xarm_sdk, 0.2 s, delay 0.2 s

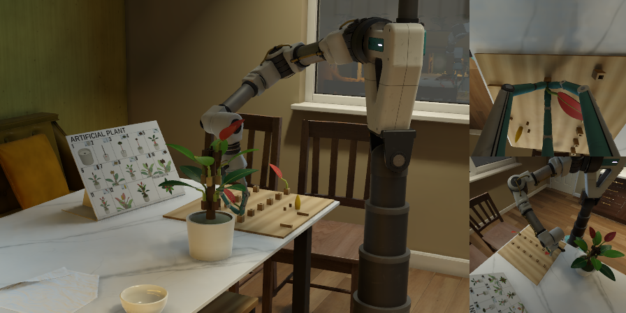R 367 -345 47, -15 -9 -98, 43 -90 2, 5, tips 0 -9 199, 6 4 199, -8 5 199. Base. Camera 656 1736 698, -13 -97 -22, -99 13 1
arm.set_servo_cartesian([367.3, -344.8, 46.6, 179.0, 10.3, 25.5])
arm.set_gripper_position(22)
arm.move_thumb(0.0, -9.2, 199.1)
arm.move_index(6.1, 3.8, 199.3)
arm.move_middle(-8.3, 4.9, 199.3)
base.move(0.0, 0.0, 0.0)

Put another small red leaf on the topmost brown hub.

arm.set_servo_cartesian([367.4, -344.5, 61.8, 179.0, 10.3, 25.5])
arm.set_gripper_position(0)
arm.move_thumb(0.0, -2.1, 196.7)
arm.move_index(-1.8, -1.2, 196.4)
arm.move_middle(0.2, -0.1, 196.3)
base.move(0.0, 0.1, 0.0)
